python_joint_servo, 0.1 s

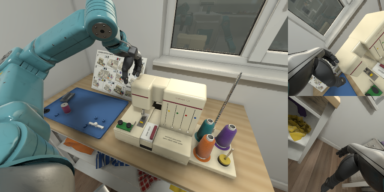R joints -23 38 1 114 20 -43 20, 341 -361 678, 0 0 -100, 100 0 0, 96, tips 15 -12 123, 21 106 124, 4 106 125. L joints 106 80 -64 130 75 -101 56, 419 375 1122, -1 11 -99, -97 -25 -2, 51, tips 15 -14 124, 24 -80 125, 6 -80 125. Torso joints 272. Base. Head 43 37. Camera 146 59 1341, 59 54 -60, 68 -74 0
right.servo_j([-0.405, 0.660, 0.018, 1.991, 0.355, -0.744, 0.355])
right.gripper.move(0.096)
right.move_thumb(0.015, -0.012, 0.123)
right.move_index(0.021, 0.106, 0.124)
right.move_middle(0.004, 0.106, 0.125)
left.servo_j([1.854, 1.392, -1.120, 2.267, 1.310, -1.770, 0.971])
left.gripper.move(0.051)
left.move_thumb(0.015, -0.014, 0.124)
left.move_index(0.024, -0.080, 0.125)
left.move_middle(0.006, -0.080, 0.125)
torso.move(0.272)
base.move(0.000, 0.000, 0.000)
head.move(0.744, 0.644)

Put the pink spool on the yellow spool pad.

right.servo_j([-0.405, 0.659, 0.018, 1.991, 0.353, -0.746, 0.356])
left.servo_j([1.811, 1.559, -1.115, 2.272, 1.282, -1.714, 0.918])
left.move_thumb(0.015, -0.015, 0.124)
left.move_middle(0.006, -0.079, 0.125)
